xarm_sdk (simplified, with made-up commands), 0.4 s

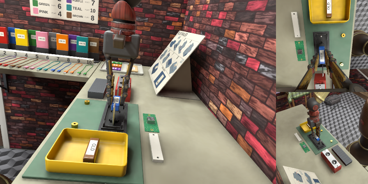R 681 140 75, -1 0 -100, -93 -36 1, 21. Camera 884 -328 286, -27 90 -35, 94 33 12
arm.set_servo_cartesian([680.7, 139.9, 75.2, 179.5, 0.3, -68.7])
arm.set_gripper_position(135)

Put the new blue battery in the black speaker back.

arm.set_servo_cartesian([680.7, 140.3, 59.8, 179.8, 0.3, -68.8])
arm.set_gripper_position(59)
